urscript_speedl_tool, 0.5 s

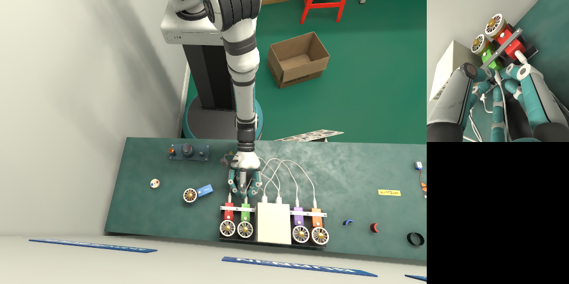R 10 819 141, -7 45 -89, 21 88 43, 26, tips 0 -21 146, 19 -6 146, 12 17 147, -12 18 147, -20 -7 147. Base. Camera 1681, -12 92 38, 99 13 0

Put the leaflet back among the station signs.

speedl(in_tool([-0.008, -0.086, -0.071, 0.08, 0.32, 0.26]), a=5)
rq_move(178)
set_thumb([0.000, -0.022, 0.000])
set_index([0.022, -0.006, 0.000])
set_middle([0.013, 0.018, 0.001])
set_ring([-0.013, 0.017, 0.000])
set_little([-0.021, -0.006, 0.000])
set_base([0.000, 0.000, 0.000])
